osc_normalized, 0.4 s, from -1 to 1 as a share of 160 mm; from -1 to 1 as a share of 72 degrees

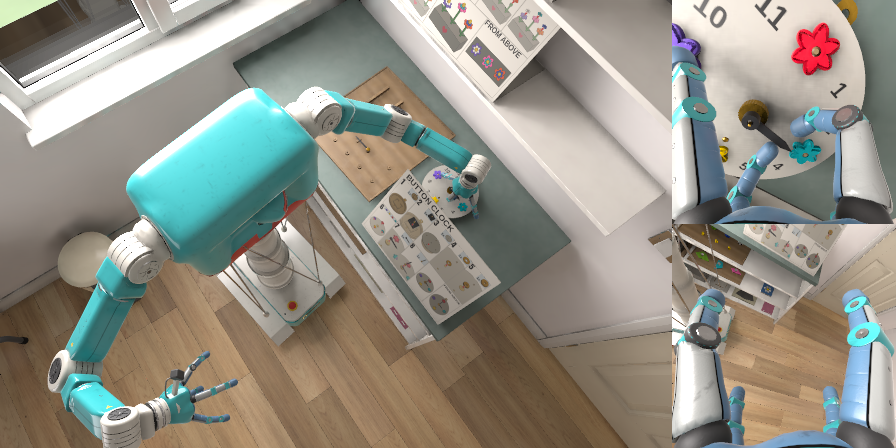R 356 -339 1234, 18 73 -66, 91 -38 -18, 126, tips 0 -73 123, 72 0 123, 0 72 123, -72 0 123. L 384 594 861, 0 1 -100, 18 98 1, 21, tips 0 17 111, 91 0 113, 0 -17 111, -96 0 109. Base. Camera 521 -137 2346, -22 22 -95, 68 73 1

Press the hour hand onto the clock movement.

[0.000, 0.000, 0.000, 0.000, 0.000, 0.000, -1.00, 0.000, 0.000, 0.000, 0.000, 0.000, 0.000, 0.000, 0.000, 0.000, 0.000, 0.000, 0.000, -0.099, -0.021, 0.064, 0.000, 0.000, 0.000, 0.67, 0.000, 0.000, 0.000, 0.000, 0.000, 0.000, 0.000, 0.000, 0.000, 0.000, 0.000, 0.000, 0.000, 0.000, 0.000]
